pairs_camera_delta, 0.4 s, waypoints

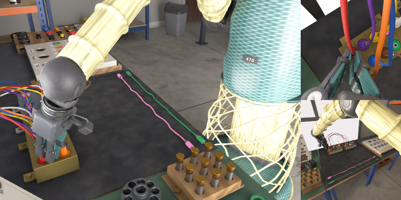R -253 126 656, -36 72 59, 37 -47 80, 8. Base. Camera 531, 0 -86 -51

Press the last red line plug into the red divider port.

position x=+0 y=+0 z=+0 rotation rx=+0.0 ry=-0.2 rz=+0.3 grip=+27 | base forward=+0 left=+0 turn_left=+0.0
